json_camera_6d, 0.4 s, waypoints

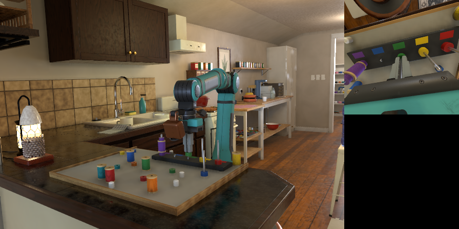R 63 133 1118, 4 99 12, 80 4 -59, 6. Camera 337, -4 -99 -12
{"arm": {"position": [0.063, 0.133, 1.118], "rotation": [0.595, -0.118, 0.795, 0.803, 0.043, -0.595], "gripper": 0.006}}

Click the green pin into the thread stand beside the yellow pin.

{"arm": {"position": [0.064, 0.161, 1.121], "rotation": [0.596, -0.117, 0.795, 0.802, 0.043, -0.595], "gripper": 0.000}}
